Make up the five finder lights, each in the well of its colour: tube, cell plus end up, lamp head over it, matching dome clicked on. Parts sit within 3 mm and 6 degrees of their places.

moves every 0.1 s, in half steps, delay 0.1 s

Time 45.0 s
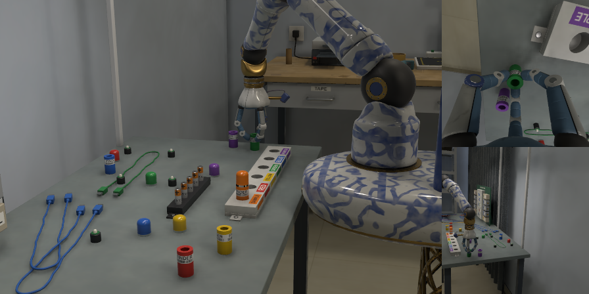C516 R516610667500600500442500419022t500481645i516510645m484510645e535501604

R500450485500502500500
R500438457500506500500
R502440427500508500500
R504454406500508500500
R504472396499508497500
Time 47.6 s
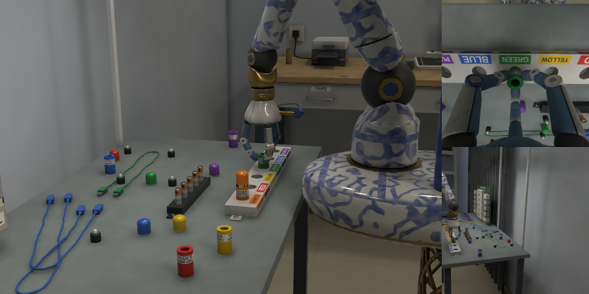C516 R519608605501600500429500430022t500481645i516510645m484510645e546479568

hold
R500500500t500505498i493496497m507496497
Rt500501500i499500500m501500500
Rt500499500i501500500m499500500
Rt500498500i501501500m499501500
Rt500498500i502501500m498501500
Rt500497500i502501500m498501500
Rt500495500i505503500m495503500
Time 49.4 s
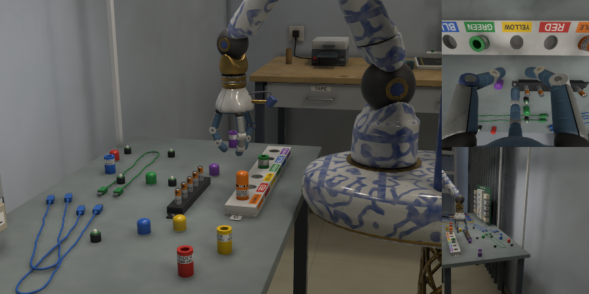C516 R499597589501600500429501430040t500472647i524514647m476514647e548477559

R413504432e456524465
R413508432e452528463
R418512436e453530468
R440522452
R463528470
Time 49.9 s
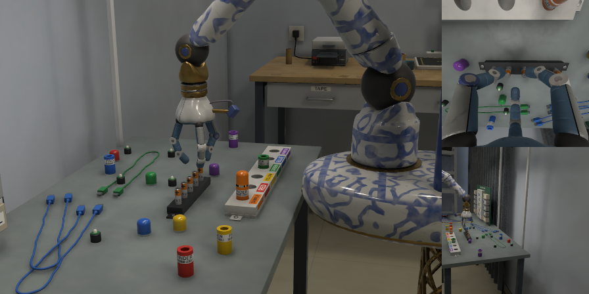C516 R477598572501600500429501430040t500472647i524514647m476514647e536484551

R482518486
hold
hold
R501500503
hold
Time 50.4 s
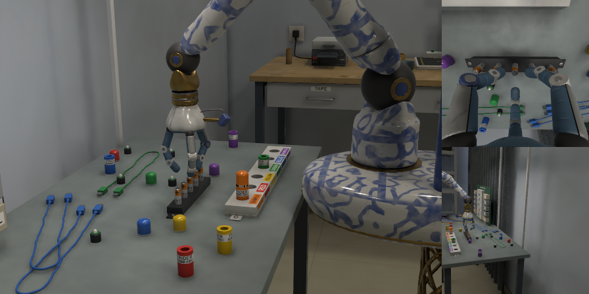C516 R474602569500600500429500430040t500472647i524514647m476514647e532487549

hold
hold
R502516501t500506500i495497500m505497500
R504530502t500511500i490495500m510495500
R504528502t500512500i489494500m511494500
R502518501t500509500
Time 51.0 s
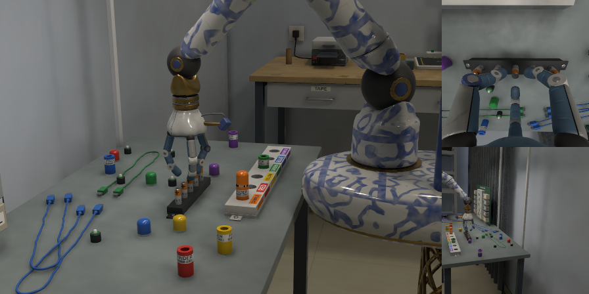C516 R474605569500600500429500430031t500477647i521512647m480512647e530488549

Rt500504498i494497497m506497497
R500504500t500502500i498499500m502499500
R500500500t500502499i497498499m503498499
Rt500507497i492495496m508495496
Rt500511495i486492492m514492492
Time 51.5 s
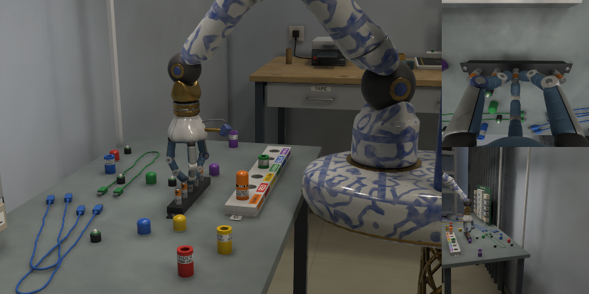C516 R474608569500600500429500430012t500486646i512507646m488507646e529489549

Rt500512494i485492491m514492491
Ri486492492
hold
hold
R500496500
R500476500
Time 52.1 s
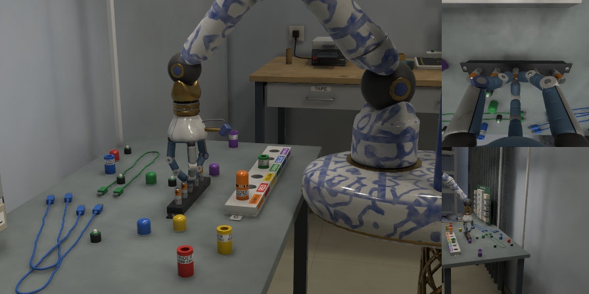C516 R474607569500600500429500430008t500488645i511506645m489506645e529489549

R504454502
R515432510
R531420525500502500500
R554428543
R574446558
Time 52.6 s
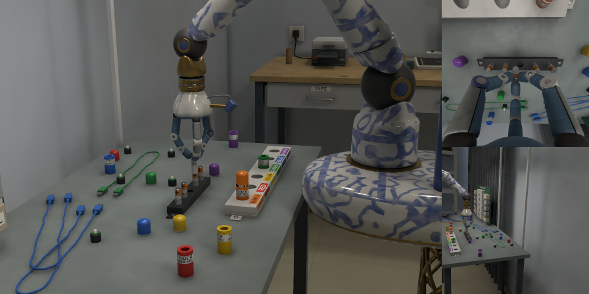C516 R479592573500600500429500430008t500488645i511506645m489506645e538483551

R585468567
R588484570
R590494571
R592500572
R592504572
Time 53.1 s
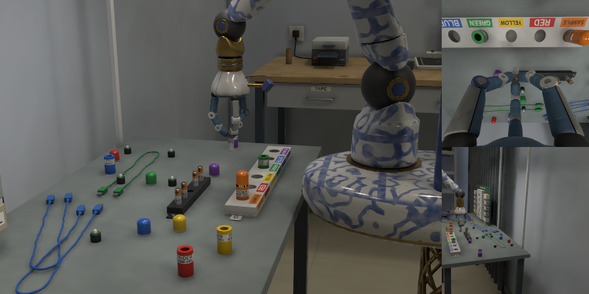C516 R501586590499600500429499430008t500488645i511506645m489506645e555474559

R588506570
R569514554
R546520536
R522514520
R508504507
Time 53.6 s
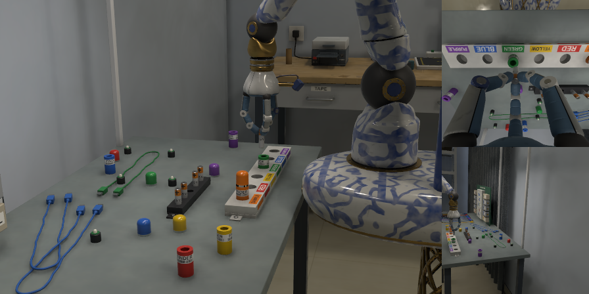C516 R519590604499600500429499430008t500488645i511506645m489506645e563473564

R502500501
hold
hold
hold
R501516503501500498500e478506495
R501534503
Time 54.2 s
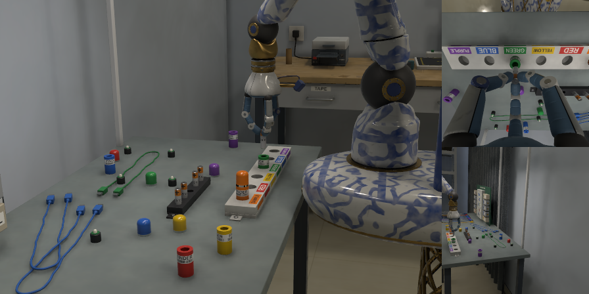C516 R519590605500600500429500430008t500488645i511506645m489506645e562473564

R499534502
R502524501
R502530501
R500540500
R500538500
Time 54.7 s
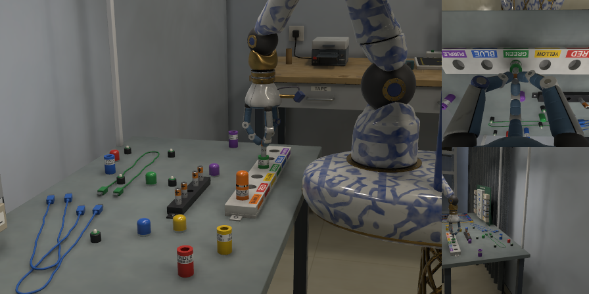C516 R519598605501600500429501430008t500488645i511506645m489506645e554475564

R503526499
R502514501500500500500
R500504500
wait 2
Rt500505497i493496496m507496496
R500500500t500501500i499500500m501500500
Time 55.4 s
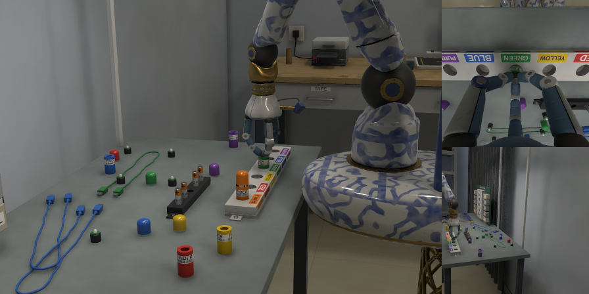C516 R519604605501600500429501430008t500488645i510506645m489506645e549477566

Rt500499500i501500500m499500500
Rt500499500i502501500m499501500
Rt500498500i502501500m498501500
Rt500498500i502502500m498502500
Rt500490500i509505501m491505501
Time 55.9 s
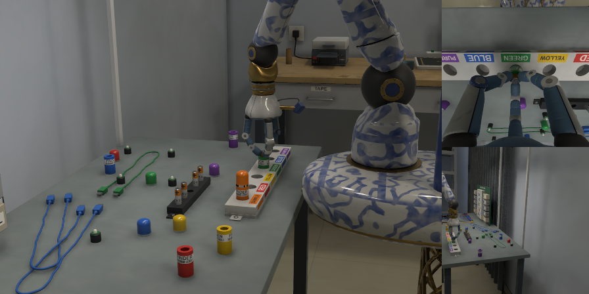C516 R519604605501600500429501430012t500485646i512507645m488507645e549477566

R498496499t500488500i515509501m485508501
R494478500i514508501m484509501
R483462500t500495501i506504501m491505501
R450460497i501500501m499501501
R416468494i499499500
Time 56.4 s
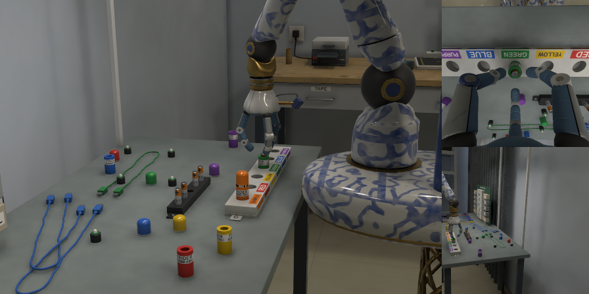C516 R518600605501600500429501430043t500473646i526515646m473516646e552476565

R398482491i499499500m503498500
R394490489m502499500e439528486
R392496490e434534488
R391500492e437538491
R391502492e437542496
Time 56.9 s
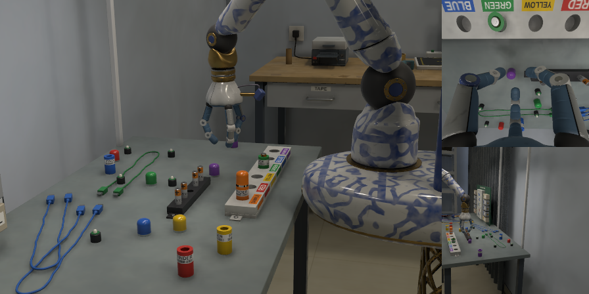C516 R493595602502600500429501430041t500472647i525514647m475514647e539482561

R390502490e439544497
R390502490500498504500e440548499
R391502492
R391502492
R391504492
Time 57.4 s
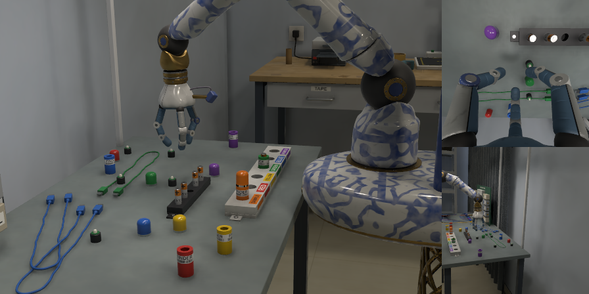C516 R464595600501600500429501430041t500472647i525514647m475514647e522495561

R392510490
R395520492
R403538493
R418556495
R447560498
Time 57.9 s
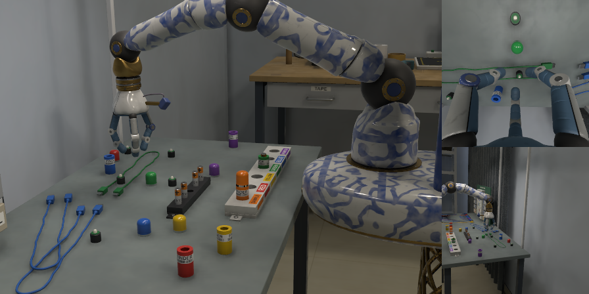C516 R436599597501600500429501430041t500472647i525514647m475514647e507517565

R474554500
R493534501
R499512502
hold
hold
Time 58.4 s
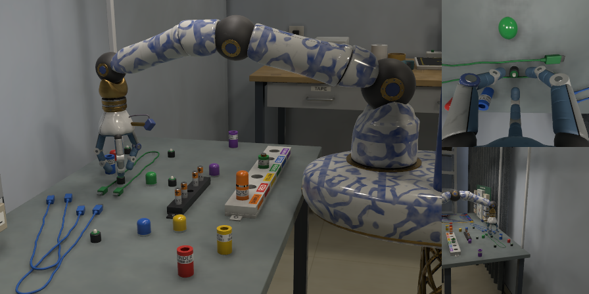C516 R429610597500600500429500430040t500472647i525514647m475514647e502529568

hold
R498518504t500504500i497499500m503498500
R498534506t500509500i492496500m508495500
R498534504t500511500i489494500m510494500
R500522500t500504498i495497498m505497498
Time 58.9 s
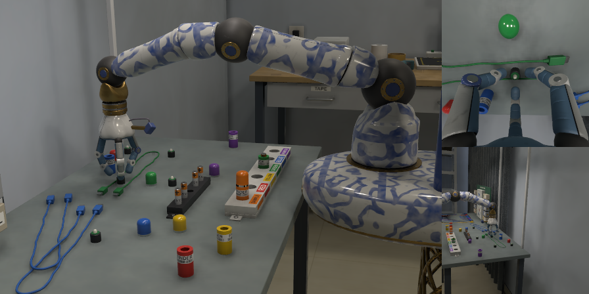C516 R428613598500600500429500430034t500476647i522513647m478513647e502531569

Rt500502500i499499500m502499500
R500504500i499499500m501500500
Rt500505499i494497498m506497498
Rt500502500i499499500m502499500
Rt500502499i498499499m502499499
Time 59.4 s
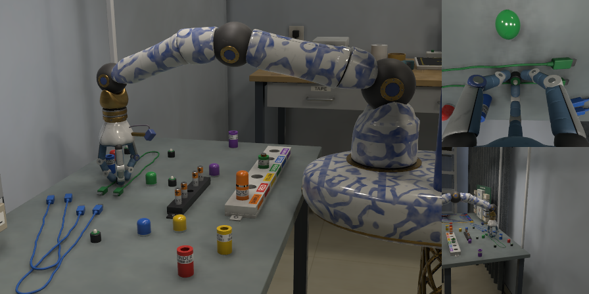C516 R428616598500600500429500430019t500482647i516509646m485509646e501533569

R502494501t500506498i494496497m507496497
R502472501t500510496i488493494m512493494
R508446501t500511495i487492493m513492493e508468490
R524424504e518438482
R546416504
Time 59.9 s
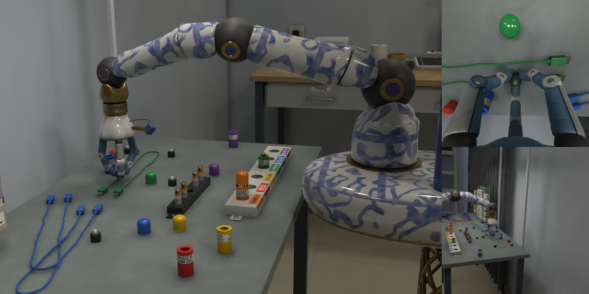C516 R429611598500600500429500430015t500485646i514508646m487508646e502529569

R569426506
R590442507
R605462508
R608478510
R608490510
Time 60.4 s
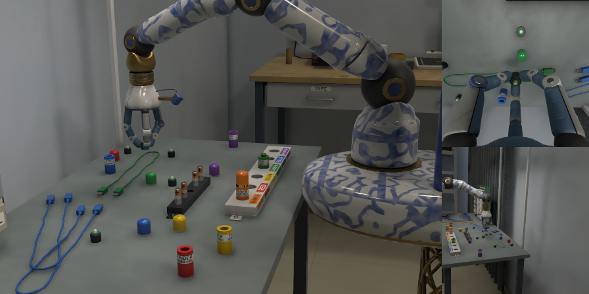C516 R448594599499600500429499430015t500485646i514508645m487508646e515503563

R611496509
R613498509e559446492
R613498509
R611500509
R611500509
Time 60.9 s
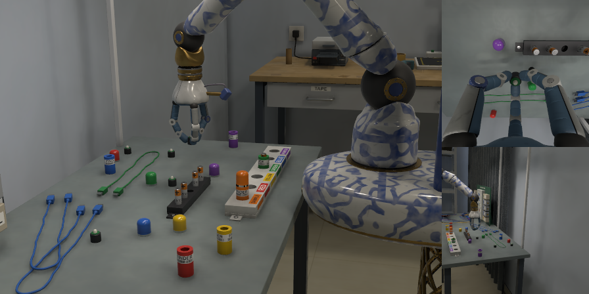C516 R477593601499600500429499430015t500485646i514508645m487508646e532487561

R610500510
R610500510
R611502509
R607506509
R584514506
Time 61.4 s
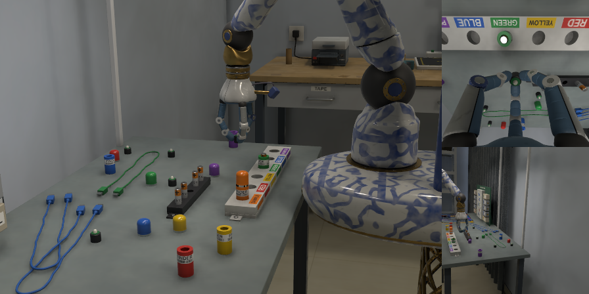C516 R506594604499600500429499430015t500485646i514508645m487508646e550476563

R554518505
R527514502
hold
hold
hold
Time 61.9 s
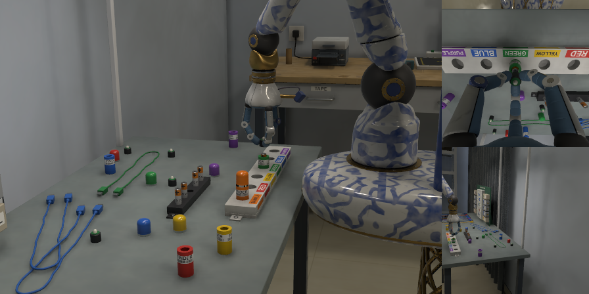C516 R519597605499600500429500429015t500485646i514508645m487508646e556474565

hold
R501516503
R501530503501500498500
R501534503e462514502
R500526500
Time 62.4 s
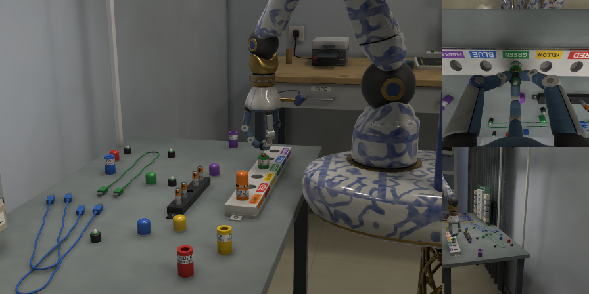C516 R519600605500600500429501429015t500485646i514508645m487508646e553476565

R500514500
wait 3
Rt500505498i494497497m506497497
R500500500t500499500i499500500m501500500
Ri501500500m499500500
Rt500498500i501501500m499500500
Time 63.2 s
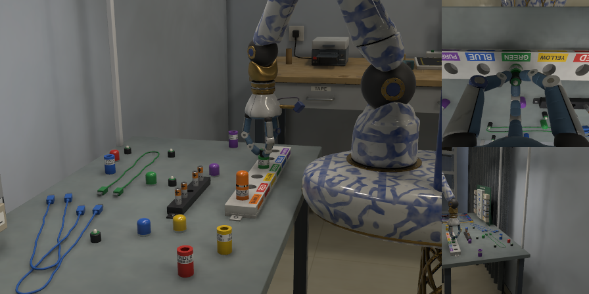C516 R519603605501600501429501429017t500483646i515508646m486509646e549477565

Rt500498500i502501500m498501500
Rt500497500i502501500m498501500
Rt500491500i508505500m492505500
R500496500t500487500i511507500m489506500
R500480500m490506500
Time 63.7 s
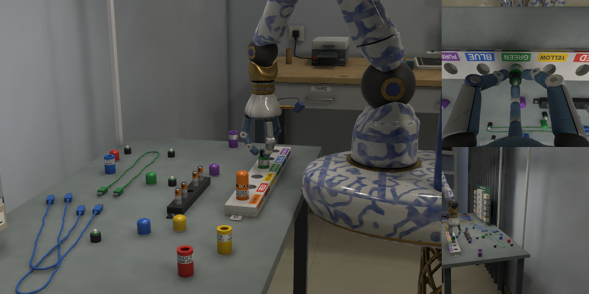C516 R519603605501600501429501430030t500477646i520511646m481511646e549477565

R496462500
R476450496
R451450493
R421464487
R403478484i500500501
